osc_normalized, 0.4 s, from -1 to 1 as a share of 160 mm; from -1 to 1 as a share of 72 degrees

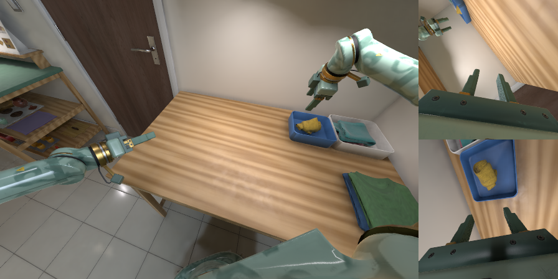R 525 -559 188, 27 -20 -94, -76 55 -33, 66. L 541 79 158, 46 -85 -25, 56 50 -66, 39. Base. Head -17 49. Camera 175 -23 509, 63 -19 -75, -29 -96 0

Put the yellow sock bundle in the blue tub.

[0.000, 0.000, 0.000, 0.000, 0.000, 0.000, -0.20, 0.001, 0.000, -0.005, 0.000, 0.000, 0.000, -0.10, 0.000, 0.000, 0.000, 0.000, 0.000]
